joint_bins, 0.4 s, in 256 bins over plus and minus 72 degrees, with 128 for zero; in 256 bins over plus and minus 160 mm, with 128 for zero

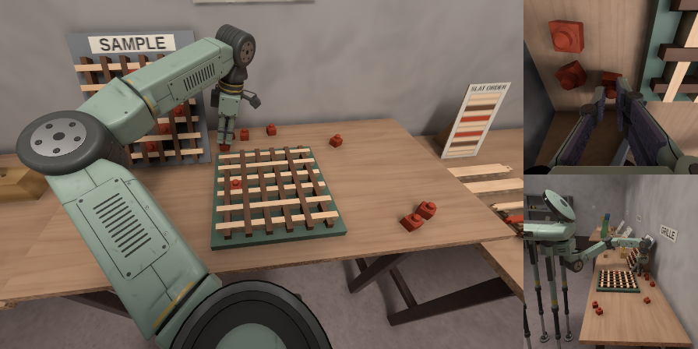R joints -47 109 81 91 80 108 45, 750 42 48, 0 23 -97, -100 0 0, 13. Torso joints 506. Base. Head -7 47. Camera 235 -10 415, 68 -8 -73, -12 -99 0

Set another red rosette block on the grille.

128 137 120 124 120 136 128 13 128 128 128 128 128 128
